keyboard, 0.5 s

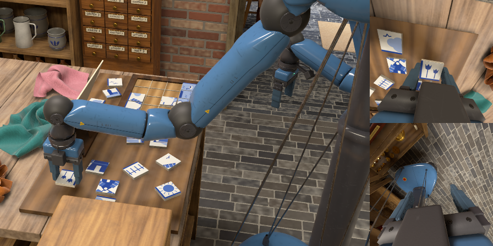R 393 922 1554, 0 100 0, 57 0 82, 94. L -276 915 1076, 0 100 6, -98 -1 18, 54. Base. Camera 983, 3 56 83, 100 -5 0

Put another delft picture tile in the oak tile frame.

L> d96 f1 w80 k1 e28 x10
